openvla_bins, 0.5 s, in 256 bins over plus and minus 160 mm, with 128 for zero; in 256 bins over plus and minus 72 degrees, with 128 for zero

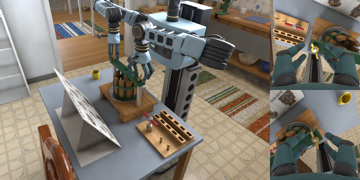R -116 -193 1077, -3 81 59, -4 -59 81, 51, tips 19 -34 131, 19 33 131, -19 33 131, -19 -33 131. L 24 -66 914, -4 81 59, -78 -39 48, 51, tips 19 33 131, 19 -34 131, -19 -33 131, -19 33 131. Base. Camera 734, 4 -81 -59

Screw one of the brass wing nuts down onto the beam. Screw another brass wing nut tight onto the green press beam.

128 128 128 128 128 128 91 128 133 128 128 124 128 128 124 128 128 133 128 128 128 128 128 128 128 93 128 124 128 128 132 127 128 133 128 128 124 128 128 128 128
